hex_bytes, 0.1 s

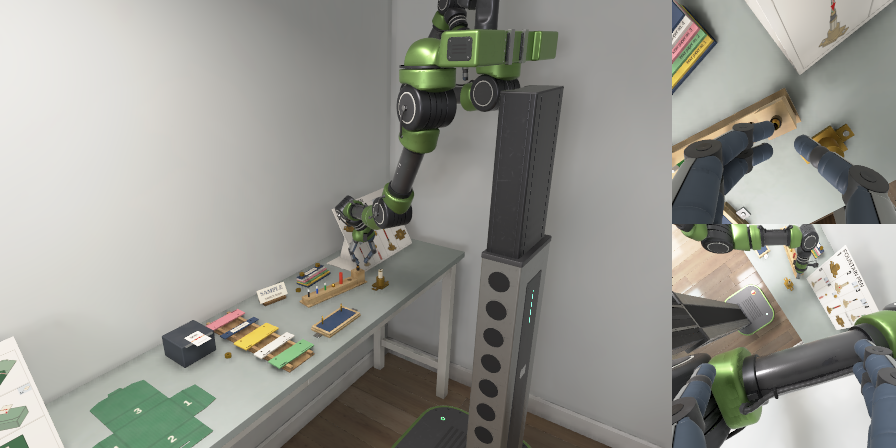R 399 94 1716, -13 99 0, -39 -5 92, 126, tips 0 -75 146, 12 74 147, -12 74 147. L 81 801 1741, -8 100 4, 99 7 13, 19, tips 0 18 145, 12 -18 147, -12 -17 146. Base. Camera 1723, -1 35 94, 100 3 0

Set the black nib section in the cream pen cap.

8008008008008008000008008008008008008008008008008237F58048047D6734D95800800800800800800800800800800800800
